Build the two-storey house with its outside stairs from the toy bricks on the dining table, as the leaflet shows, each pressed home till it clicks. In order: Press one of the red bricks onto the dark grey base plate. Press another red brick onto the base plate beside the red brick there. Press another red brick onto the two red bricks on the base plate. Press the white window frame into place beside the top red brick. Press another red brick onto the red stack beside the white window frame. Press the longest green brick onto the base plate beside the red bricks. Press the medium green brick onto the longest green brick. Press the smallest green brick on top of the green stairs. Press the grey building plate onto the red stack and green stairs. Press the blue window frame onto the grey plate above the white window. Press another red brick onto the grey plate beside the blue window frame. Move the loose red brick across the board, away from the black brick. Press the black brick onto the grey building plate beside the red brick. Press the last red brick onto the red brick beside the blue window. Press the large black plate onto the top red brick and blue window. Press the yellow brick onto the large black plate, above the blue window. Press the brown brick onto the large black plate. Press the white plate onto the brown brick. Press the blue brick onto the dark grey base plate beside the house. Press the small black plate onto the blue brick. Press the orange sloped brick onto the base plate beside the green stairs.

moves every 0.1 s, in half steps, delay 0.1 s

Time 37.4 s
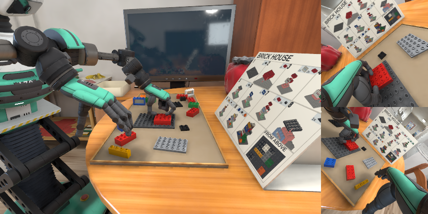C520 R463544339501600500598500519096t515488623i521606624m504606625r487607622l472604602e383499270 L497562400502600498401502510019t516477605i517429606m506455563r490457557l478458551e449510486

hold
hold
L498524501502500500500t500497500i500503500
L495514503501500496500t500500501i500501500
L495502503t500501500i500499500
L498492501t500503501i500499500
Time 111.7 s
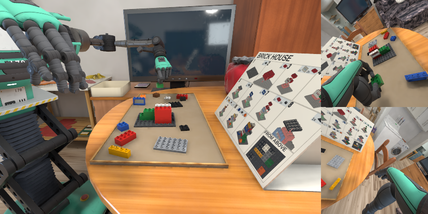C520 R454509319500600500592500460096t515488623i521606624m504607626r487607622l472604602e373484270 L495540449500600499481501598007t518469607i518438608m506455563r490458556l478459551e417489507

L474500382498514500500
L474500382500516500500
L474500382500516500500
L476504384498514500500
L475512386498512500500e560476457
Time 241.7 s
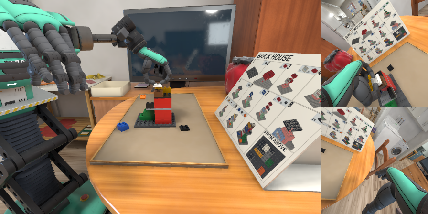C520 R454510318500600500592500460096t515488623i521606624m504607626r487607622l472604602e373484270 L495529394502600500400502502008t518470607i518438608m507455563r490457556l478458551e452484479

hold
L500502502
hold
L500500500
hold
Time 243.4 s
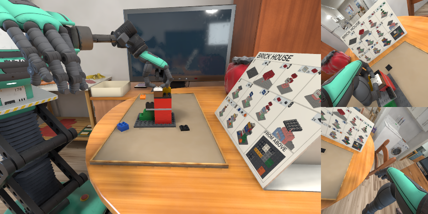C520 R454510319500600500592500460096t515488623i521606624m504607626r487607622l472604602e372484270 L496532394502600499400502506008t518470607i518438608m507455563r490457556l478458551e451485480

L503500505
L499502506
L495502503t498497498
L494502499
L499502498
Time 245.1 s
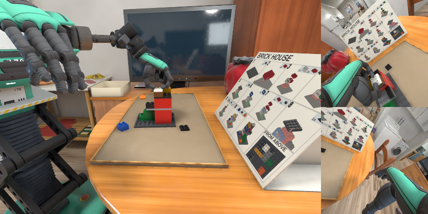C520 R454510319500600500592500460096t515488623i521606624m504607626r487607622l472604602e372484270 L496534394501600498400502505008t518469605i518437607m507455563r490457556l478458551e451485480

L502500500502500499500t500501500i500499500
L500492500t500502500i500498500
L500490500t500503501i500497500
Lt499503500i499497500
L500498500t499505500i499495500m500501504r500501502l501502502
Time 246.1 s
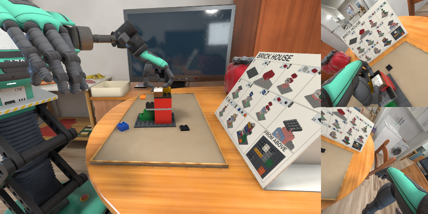C520 R454510318500600500592500460096t515488623i521606624m504607626r487607622l472604602e372484270 L496532394502600499400502505018t517477606i517430608m507457571r490459562l478461556e451485480

L460484488500526502500m500500502r500500502l501500502
L435496479500542500500r500500502
L418508475500554500500r500500502l500500502e478496530
L408514473500562500500
L406516472500564502500l500500501
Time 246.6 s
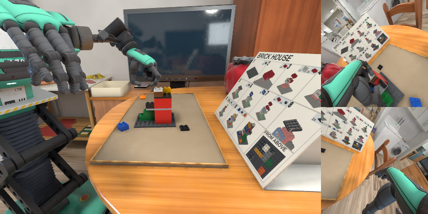C520 R454510318500600500592500460096t515488623i521606624m504607626r487607622l472604602e372484270 L482530390502600499407502536020t517478607i517429608m507457574r490459565l479461559e448484484

L412534474501560502500
L423558477500552502500
L442586483500540502500
L465602491500522500500
L484602496500510500500
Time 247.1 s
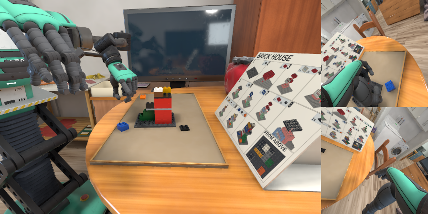C520 R454510318500600500592500460096t515488623i521606624m504607626r487607622l472604602e372484270 L463544384501600499431501572020t517478607i517429608m507457574r490459566l479461560e444488488

L494586499e506522493
L500560502
L500532502
L500514500
L500506500
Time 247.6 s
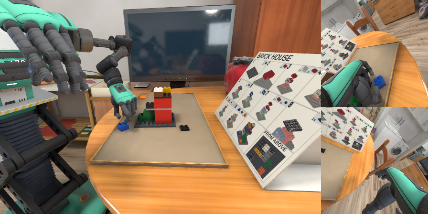C520 R454510318500600500592500460096t515488623i521606624m504607626r487607622l472604602e372484270 L462560384501600499433501574020t517478607i517429608m507457574r490459566l479461560e445493487

L500504500
L500502500
hold
hold
L500508500t500497500i500503500
L500514500500498500500t500495500i500505500
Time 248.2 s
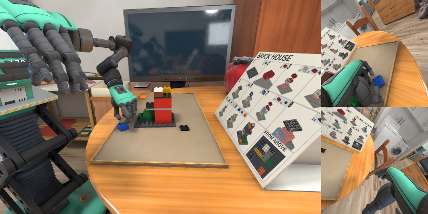C520 R454510318500600500592500460096t515488623i521606624m504607626r487607622l472604602e372484270 L462561384501600499433501574020t517478607i517429608m507457574r490459566l479461560e445494486

L500518500i501505500
L498514500i501505500
Lt500498500i501505500
Li500505500
Lt500497500i500505501
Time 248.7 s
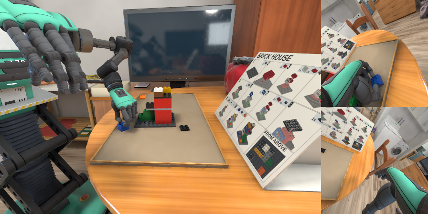C520 R454510318500600500592500460096t515488623i521606624m504607626r487607622l472604602e372484270 L462564384501600499432502573012t517473607i518435607m507457574r490459566l479461560e446495486

Lt501497500i499500500
L500504502500500500500t500496500i500499500
Lt500499499i500502499m500500499
L500502500t501497498i501505498m500500497r500500498l500499498
Lt500496498i501507498r500500497l501500497
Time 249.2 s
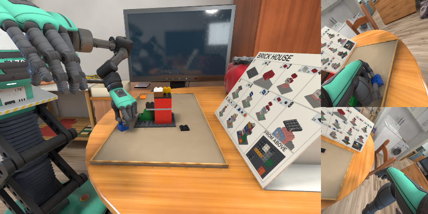C520 R454510319500600500592500460096t515488623i521606624m504607626r487607622l472604602e372484270 L462564384501600498432502573008t517470606i518438607m507457574r490459566l479461560e446495486

Lm500500497l501499497
L500482500m500500497r500500497l501499497
L500448500t501496498m500500497r500500497
L502410500m500500497r500500497l500500498
L500390500i501505497m500500497r500500497l500500498
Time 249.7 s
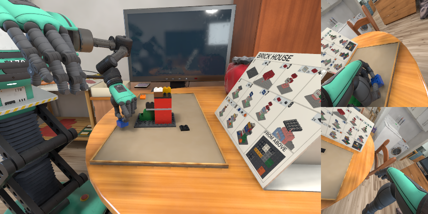C520 R454510318500600500592500460096t515488623i521606624m504607626r487607622l472604602e372484270 L462557384501600499432502573007t517470607i518438608m507456569r490459561l479460555e445494487

L503382503500498500500i501506497m500500497l500500498
L508380508500494500500m500500497r500499497l500499498e493458511
L527392525500484500500t500496497m500500497l500499498
L550416546500470500500m500499498
L571448563500458502500r499499499l500499499
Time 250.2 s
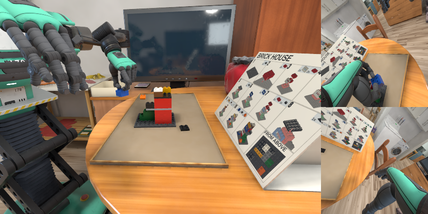C520 R454510318500600500592500460096t515488623i521606624m504607626r487607622l472604602e372484270 L465531386502600498429503570007t518470607i518438608m507456564r490459557l479459552e443484490

L584474575500450502500
L589494580500446500500t499497498i501505498m500499499r499499499
L591500583500446500500t499498498
L587508580500446500500i501505497
L586518577502448499500t500497498i501506497r500499500
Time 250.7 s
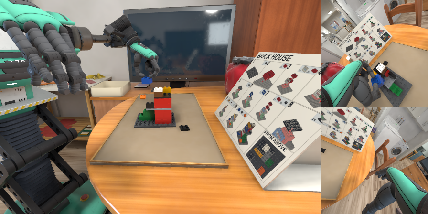C520 R454510318500600500592500460096t515488623i521606624m504607626r487607622l472604602e372484270 L487525406501600498405502530008t518470607i518438608m507455562r489458556l478458551e436484496

L572546566502456499500
L552578546500468498500
L530604528500482500500
L512616511500492498500e508514492
L501608502
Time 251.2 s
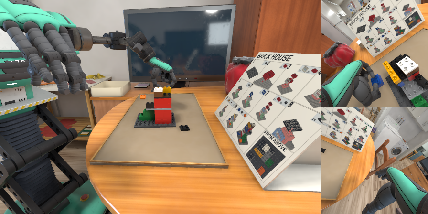C520 R454510318500600500592500460096t515488623i521606624m504607626r487607622l472604602e372484270 L501541419501600499400501501008t518470607i518438608m507455562r490457556l478458551e436486496

L499588498500500498500
L499562498
L498534500
L498516500t499498498i501505497
L498508500t499500499i501503498m500501502r500501501l501501501
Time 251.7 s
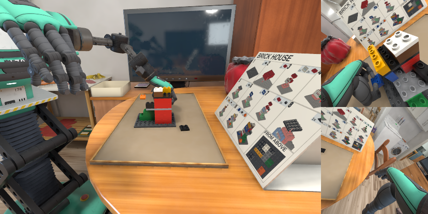C520 R454510318500600500592500460096t515488623i521606624m504607626r487607622l472604602e372484270 L502558419502600499400502501008t518470607i518438608m507455562r490457556l478458551e438489494

Lm500501503r500501502l501501502
L500502500m500501504r500501503l501501502
Ll500501502
hold
hold
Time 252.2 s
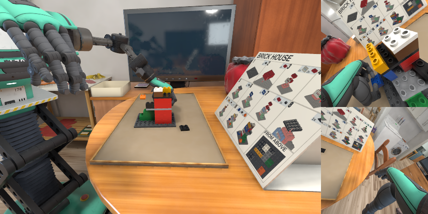C520 R454510318500600500592500460096t515488623i521606624m504607626r487607622l472604602e372484270 L501559419502600499400502501008t517471607i518439608m507456567r490458559l478460554e438490494

hold
hold
L498498500
hold
hold
L500498500
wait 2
L508498485501498502500
L513498472
L514502470501496502500
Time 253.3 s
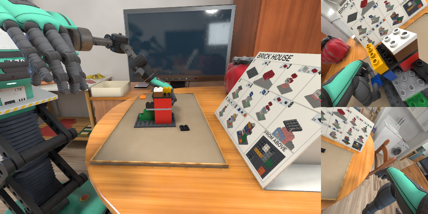C520 R454510318500600500592500460096t515488623i521606624m504607626r487607622l472604602e372484270 L501559419502600499400502501008t517471607i518439608m507456567r490458559l478460554e439490493

L508506484
L504508493
L500508500
hold
L496502499
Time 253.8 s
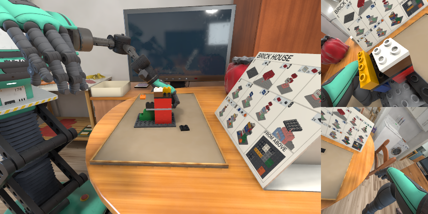C520 R454510318500600500592500460096t515488623i521606624m504607626r487607622l472604602e372484270 L504561414501600500400501499008t517471607i518439608m507456567r490458559l478460554e443491489

L499500498
L501500496
L504500499
L503500503
L500500506
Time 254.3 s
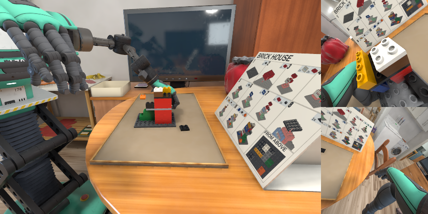C520 R454510318500600500592500460096t515488623i521606624m504607626r487607622l472604602e372484270 L504561414501600500400501499008t517471607i518439608m507456567r490458559l478460554e443491489

L497500505
L494500500
L494500499
L499500498
L502502499
